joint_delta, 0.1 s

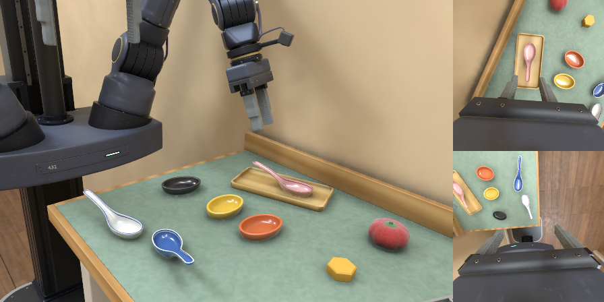R joints -46 25 -22 77 -9 88 27, 440 -68 311, 0 0 -100, 0 -100 0, 110. L joints -10 18 -7 111 -41 40 50, 480 250 142, 32 12 -94, 36 -93 0, 44. Torso joints 491. Camera 967 -286 355, -69 63 -36, 66 75 4

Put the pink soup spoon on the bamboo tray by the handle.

done
